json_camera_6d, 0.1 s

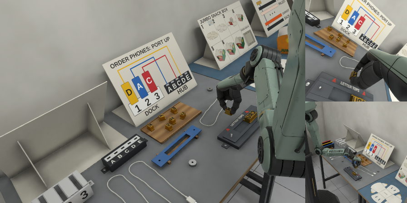R 299 26 933, 18 84 52, -57 -34 75, 6, tips 19 39 149, 21 75 150, 9 54 76, -13 52 67. Base. Camera 660, -14 -82 -56
{"arm": {"position": [0.299, 0.026, 0.933], "rotation": [-0.802, 0.428, -0.417, -0.571, -0.343, 0.746], "gripper": 0.006, "thumb": [0.019, 0.039, 0.149], "index": [0.021, 0.075, 0.150], "middle": [0.009, 0.054, 0.076], "ring": [-0.013, 0.052, 0.067]}, "base": [0.000, 0.000, 0.000]}

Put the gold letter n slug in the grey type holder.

{"arm": {"position": [0.338, 0.036, 0.910], "rotation": [-0.754, 0.455, -0.473, -0.625, -0.275, 0.731], "gripper": 0.000, "thumb": [0.020, 0.049, 0.146], "index": [0.022, 0.065, 0.148], "middle": [0.008, 0.053, 0.076], "ring": [-0.013, 0.052, 0.067]}, "base": [0.000, 0.000, -0.001]}
